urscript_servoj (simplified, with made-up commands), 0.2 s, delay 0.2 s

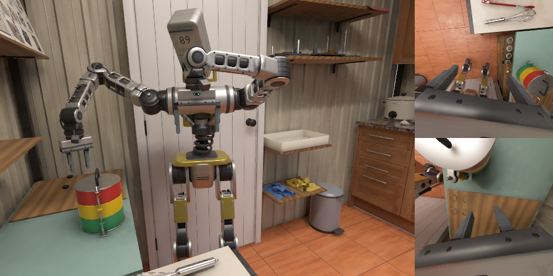R joints 40 128 -73 123 103 -54 -43, 179 -507 183, 0 0 -100, 62 -78 0, 46. L joints 111 8 -87 85 -70 97 -101, 403 -31 364, 0 0 -100, 0 -100 0, 110. Torso joints 471. Base. Camera 1109 -59 503, -97 8 -23, 9 100 -3
right: servoj([0.6974, 2.2340, -1.2805, 2.1446, 1.8004, -0.9433, -0.7562])
right: rq_move(148)
left: servoj([1.9300, 0.1414, -1.5241, 1.4839, -1.2221, 1.6935, -1.7684])
left: rq_move(0)
set_torso([0.471])
set_base([0.000, 0.000, 0.0000])

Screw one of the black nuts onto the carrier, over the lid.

right: servoj([0.7638, 2.2380, -1.5927, 1.9666, 1.8432, -0.7834, -1.0714])
set_base([0.000, 0.000, 0.0001])
